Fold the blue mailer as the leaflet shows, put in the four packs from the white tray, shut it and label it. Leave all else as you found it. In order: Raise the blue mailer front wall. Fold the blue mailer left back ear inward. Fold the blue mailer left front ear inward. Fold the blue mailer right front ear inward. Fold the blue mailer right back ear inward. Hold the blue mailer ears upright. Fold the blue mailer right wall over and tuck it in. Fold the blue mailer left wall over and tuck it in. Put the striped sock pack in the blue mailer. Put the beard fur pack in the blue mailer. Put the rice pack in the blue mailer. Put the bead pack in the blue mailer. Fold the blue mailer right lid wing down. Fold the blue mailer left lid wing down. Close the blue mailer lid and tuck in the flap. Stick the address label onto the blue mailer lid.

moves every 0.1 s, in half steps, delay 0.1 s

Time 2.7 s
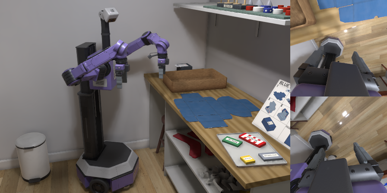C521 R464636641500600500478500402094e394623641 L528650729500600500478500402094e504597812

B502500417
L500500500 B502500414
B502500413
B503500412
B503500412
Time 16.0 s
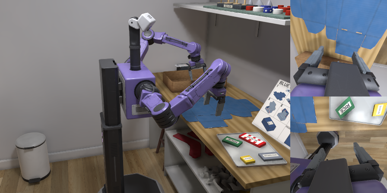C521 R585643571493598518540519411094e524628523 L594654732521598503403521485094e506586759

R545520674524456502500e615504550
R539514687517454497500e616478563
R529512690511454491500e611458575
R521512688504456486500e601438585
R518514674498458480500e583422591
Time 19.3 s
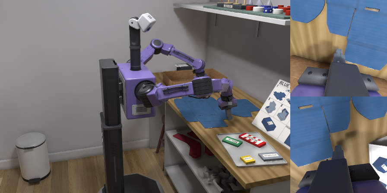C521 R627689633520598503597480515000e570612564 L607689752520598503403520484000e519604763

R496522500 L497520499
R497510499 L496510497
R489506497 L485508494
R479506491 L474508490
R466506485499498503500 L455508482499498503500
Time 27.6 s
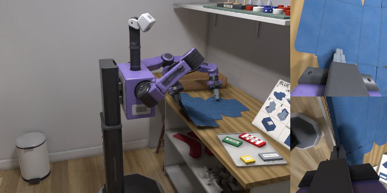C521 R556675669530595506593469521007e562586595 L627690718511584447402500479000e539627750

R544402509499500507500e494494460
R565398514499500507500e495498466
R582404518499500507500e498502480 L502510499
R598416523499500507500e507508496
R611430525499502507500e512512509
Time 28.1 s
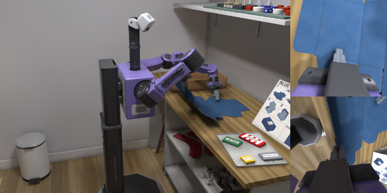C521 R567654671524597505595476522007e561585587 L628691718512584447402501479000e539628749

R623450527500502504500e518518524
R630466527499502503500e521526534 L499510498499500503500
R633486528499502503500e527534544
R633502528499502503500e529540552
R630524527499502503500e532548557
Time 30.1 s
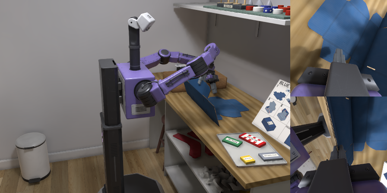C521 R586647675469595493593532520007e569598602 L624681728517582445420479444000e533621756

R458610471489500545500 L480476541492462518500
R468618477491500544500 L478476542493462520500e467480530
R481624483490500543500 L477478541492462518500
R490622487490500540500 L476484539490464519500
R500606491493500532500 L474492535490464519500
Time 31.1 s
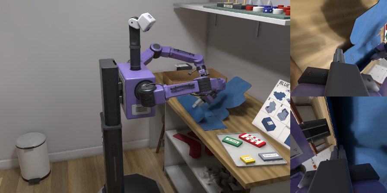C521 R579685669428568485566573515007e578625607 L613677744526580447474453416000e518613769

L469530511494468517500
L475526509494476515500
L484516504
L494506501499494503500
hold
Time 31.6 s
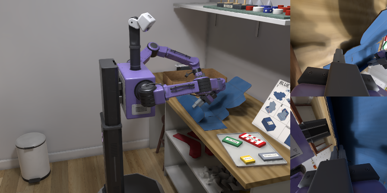C521 R579685669428568485566573515007e578625607 L607683745528581448496447415000e512611772

hold
hold
R496502500502500492500 L503510489497494504500
R493500499504500482500 L505518476495488507500
R492496498506500469500 L510532460493480513500
R491494496508498461500 L511536450492476514500
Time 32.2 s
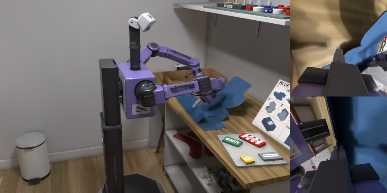C521 R578685669431571485570570515007e578624606 L607684744528581448500446416000e513611772

R490492494509498458500 L509536451492476514500
R488492495509498456500e494460453 L505526460492480511500
R488494495509498456500e492464454 L496504472
R488494495509498456500e491466459 L484480477
R486496496508498457500 L473454472
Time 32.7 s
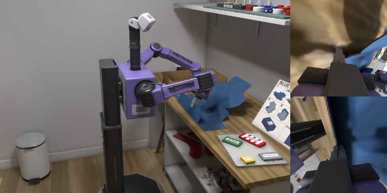C521 R576684668457590491588544520007e577615595 L609690734529581448518443420000e517611769

R485496497508498457500 L466444455500500500500e465460504
R485498497508498457500 L469444437e473458497
R485500497509498458500 L477454426e486460487
R486502496507498464500 L486470418e502464478
R489502497505498472500 L495488413e517474472
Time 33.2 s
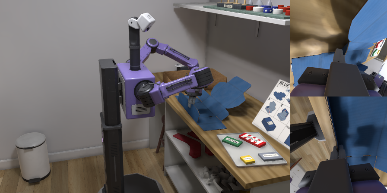C521 R573682667490599498597510522007e574606588 L603679724529581449518443420000e511602768

R495502498502498483500 L506510414
L516528422
L523538439
L525534458
L518522479
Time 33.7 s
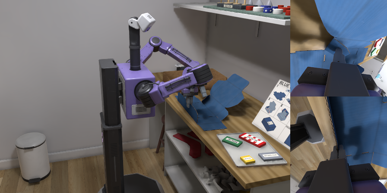C521 R571682667503600501597497522007e572603586 L604681706529581449518443420000e518599761

L506508494500500500500
L489484504504500503500
L471462510507502505500
L444444518512504509500
L417440528516504512500
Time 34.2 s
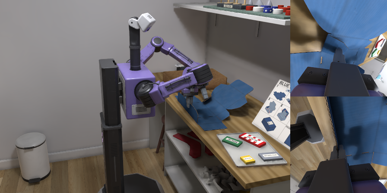C521 R571682667503600501597497522007e572603586 L604681704528582450519445419000e519598759

L396444536517504513500
L386456539518504515500e409446510
R502504499 L381466533518504515500
L378476528518506515500
L373484519518506515500
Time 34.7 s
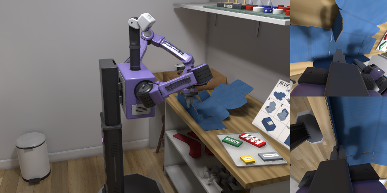C521 R571682667503600501597497523007e572603586 L582670711519590460521457412000e501585760

L373492514518506515500
L377508510518504515500e420484501
L389532510517504513500e438528540
L421568510513504511500e481546552
L462596510e526542538
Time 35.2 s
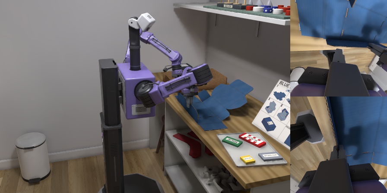C521 R571682667503600501597497523007e572603587 L555670714508596472522471407000e482580761

L508594507e563522510
L543572503e579516497
L568540507e577516493
L581520509e570516490
R502504499500500500500 L584508498e568514482
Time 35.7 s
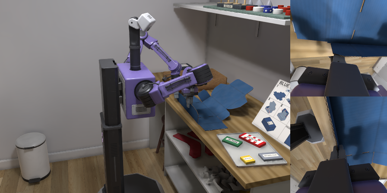C521 R571682667503600501597497523007e572603587 L556687716505597475521474406000e494587765

L581504477e572510473
L569502452e571504462
L554500433e565498456
L527500422
L503500420
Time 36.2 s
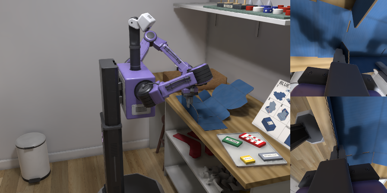C521 R571682667503600501597497522007e572603586 L573688710505597475521475406000e510589759

L486502430
L477502447
L482502471
L495500487500500500500
L518498495505500502500
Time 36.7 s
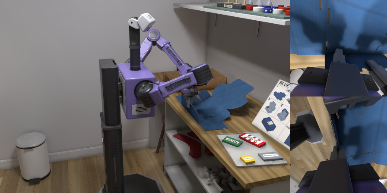C521 R571682667503600501597496523007e572603586 L571688696505597475521475406000e515585751

L539498492514500504540
L563498490525500507540
L579500490532500507540
L581510493533500506517e565518413
L568524498527500503500
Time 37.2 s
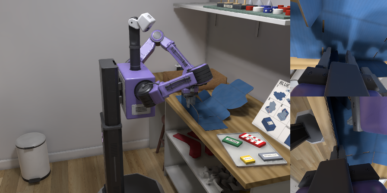C521 R571682667503600501597497523007e572603586 L580688694502599488522487403049e523585740

L542534501517500502500
L520536503
L504526503
hold
hold
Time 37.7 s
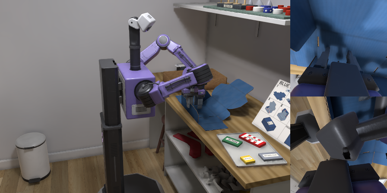C521 R571682667504600501597496523007e572603586 L589693694500600500522500402056e532589730

hold
hold
hold
R503504501500500500524
hold
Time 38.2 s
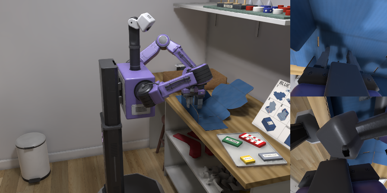C521 R571682667504600501597496523007e572603586 L589693694500600500522500402056e532589730

hold
hold
R500494500499504503500
R499482498502512503500
R497466495503524505500
R497452490507534508500
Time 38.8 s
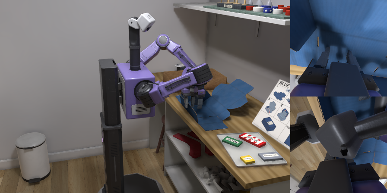C521 R571681667503600501598497520031e572602586 L589693694500600500522500402056e531589730

R494448485508542509500e479474463
R493448479508544509500e477478455
R493456472508544509500e476482449
R493466463508544509500e474486441
R492476454508544509500e473492435
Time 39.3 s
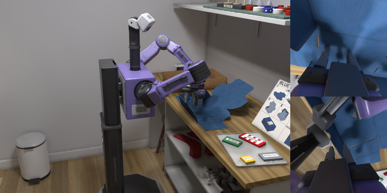C521 R569670663498600507599503490031e567597578 L589693694500600500522500402056e531589730

R493482447508544509500
R493488442508544509470
R493494439508544509500
R493500439506544510500
R493502439506544510500
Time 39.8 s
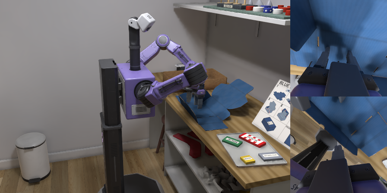C521 R567666651495599515590511457000e560596561 L589693694500600500522500402056e531589730

R493508439506542510500e461534423
R494512441508544509500
R497522446506544510500
R499536454504544511500
R503556469501544511500
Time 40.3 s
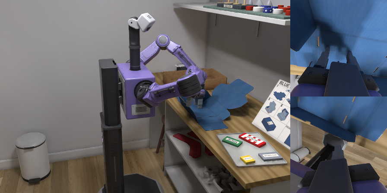C521 R565668637494597523569521430000e551604544 L589693694500600500522500402056e531589730

R508580482500544512500
R511590496499544510500e517524502
R514584504497544511500
R522562511499540510500
R538534511498534508500
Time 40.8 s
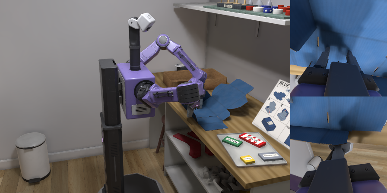C521 R567684633494597525539526412000e551610541 L589693694500600500522500402056e531589730

R555512512498524505500
R573494516
R578486529e532488540
R574482546
R555482565
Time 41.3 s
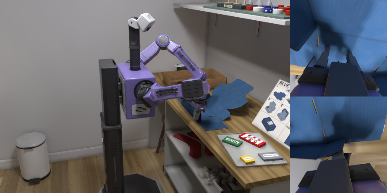C521 R579687637494597525522526406000e557607548 L589693694500600500522500402056e531589730

R535486582 L499512503
R508494587
R481502584e530484570
R463508569
R457512550
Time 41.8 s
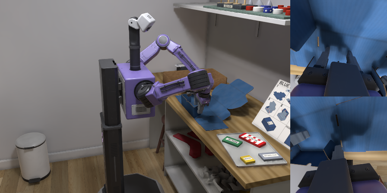C521 R585685653494597525523525406000e566602565 L589693694500600500522500403056e531589730

R464510530
R480506514
R507500508503500501500
R534492508504502500500
R559474508509502500500
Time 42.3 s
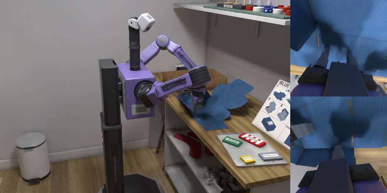C521 R578686660494597525523526406000e567601570 L589693694500600500522500403056e531589730

R574448502512502498500e497514474
R579426490517502497500e489514456
R576414476519504496500e480512445
R575424458519504496500e476514440
R579448441519504496500e477526439
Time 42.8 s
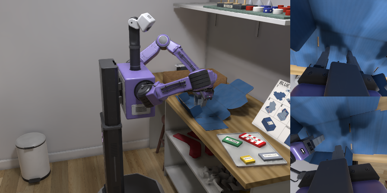C521 R593674659496594535521535409000e566603564 L589693694500600500522500403056e531589730

R586478429517504497500e481538442
R590502424517504497500e487548448
R593518425514504497500
R593530429516504496500
R592544439516504496500
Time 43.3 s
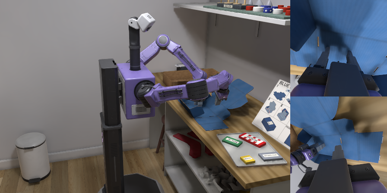C521 R612669644500588548520547414000e562611552 L589693694500600500522500403056e531589730

R593558452516504496500
R584564466514502497500
R571560479511502496500
R547544490508502498500
R525524495
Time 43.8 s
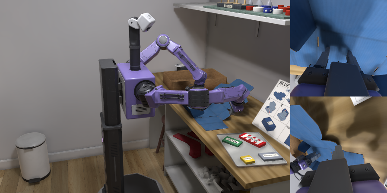C521 R631680634503582558520556420000e565621551 L589693694500600500522500403056e531589730

hold
hold
hold
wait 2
R500502504
hold
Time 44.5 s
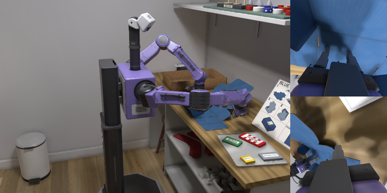C521 R634683633504581559519557420000e566622552 L589693694500600500522500403056e532589730

hold
hold
R500510512
R499520523
R498534538
R498540545e518514524
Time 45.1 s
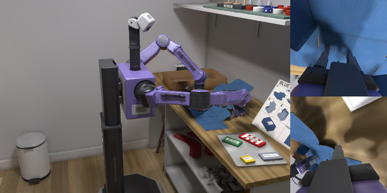C521 R633684635504581559519557420000e566623553 L589693694500600500522500403056e532589730

R498538545e518518524
R497530536
R490504524
R482478513
R465454520500498500500
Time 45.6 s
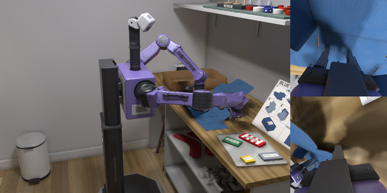C521 R633691643504581559519557420000e570625557 L589693694500600500522500403056e531589730

R453442531
R448444550
R449452561
R452470570
R458486576e512482530 L499512503
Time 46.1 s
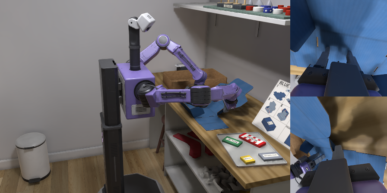C521 R623680650504581559520557420000e567618556 L589693694500600500522500403056e532589730

R466512579
R477530577
R492540564
R504536548
R508524526
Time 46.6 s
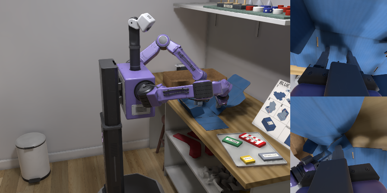C521 R616682666503581559520557420000e571615565 L589693694500600500522500403056e531589730

R503510510
R492488493495502498500
R479466480488504495500
R465444458478504489500
R455432440471506489500e454424467
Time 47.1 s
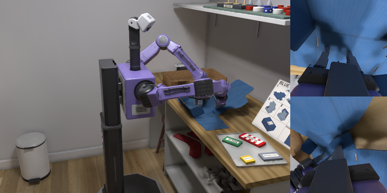C521 R615682668505582556520555418000e572613568 L589693694500600500522500403056e531589730

R449432421465506487500
R443438415463508487500
R427448424463508487500
R410458443463508487540e437428485 L499508503
R394470463463506487500e442428507 L497488504500500500500
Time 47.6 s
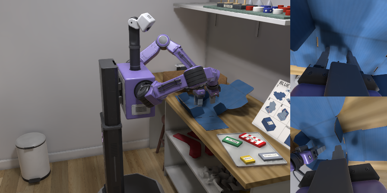C521 R602668652517592535520531407000e559596559 L589693694500600500522500403056e532589730

R392484480465506487500e448426529 L497462506499500498484
R403500495471506489500e460432548 L500422512497502495500
R421510503477506492500e473446554 L503398521495502491500
R452512504485504494500 L522398543495504491500
L541416564495502491500
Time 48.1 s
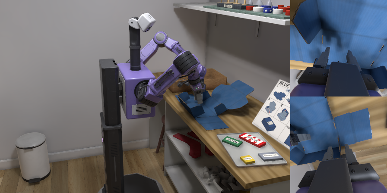C521 R581665647527595511516507402040e548581565 L589682696503600499522498402056e526584733

L561436583498502492500
L567448586498502492500
L558458578498502492500
L544468562
L526482538
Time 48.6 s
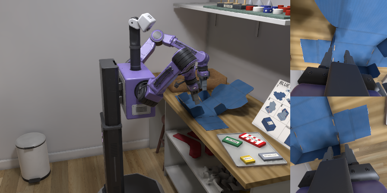C521 R578665648529595508516504401040e547579568 L601667712509599495519494402040e521584742

L512494516499500498500
hold
hold
hold
hold
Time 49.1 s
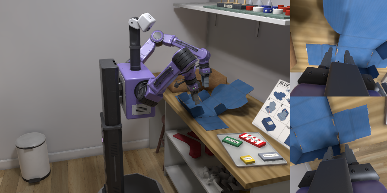C521 R578665648528596508516504401040e548579568 L604664717511599494519492402040e521586744

hold
hold
R499500498
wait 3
R503512501500498500500 L502512499e507508505
R508524502 L503526501501500502500e512514505
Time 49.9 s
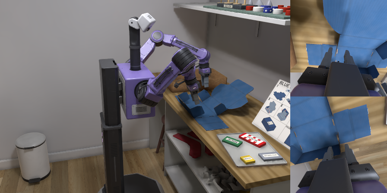C521 R578666647529595508516504401040e547579568 L604664717511599494519492402040e521586744

R514544504 L504546500499498503500
R517552506500498500500 L507556501
R516552505 L506554499
R512540505e525514516 L503544498
R505524502 L501524497
